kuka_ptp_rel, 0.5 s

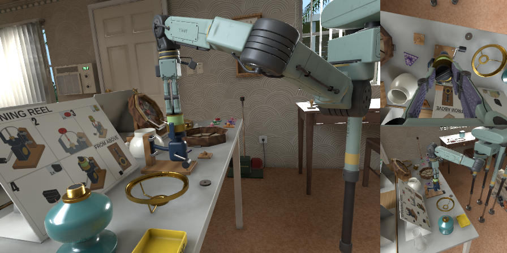R joints -41 112 74 88 68 106 132, 729 -64 217, 0 0 -100, 9 100 0, 36. Torso joints 591. Camera 653 715 306, 4 -98 -20, -100 -2 -8

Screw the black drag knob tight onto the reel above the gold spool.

PTP_REL {A1 -1.20, A2 4.44, A3 4.32, A4 -0.04, A5 -4.40, A6 -4.40, A7 -61.69}
GRIP(50.5)
